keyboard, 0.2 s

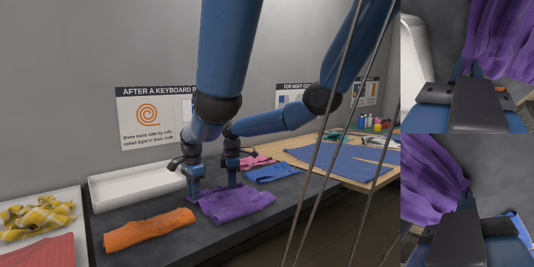R 114 374 790, 1 100 -1, 1 1 100, 4. L -38 375 723, 0 100 0, 51 0 -86, 23. Base. Camera 388, -1 20 98, 100 4 0

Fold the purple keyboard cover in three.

L> d1 s1 x5
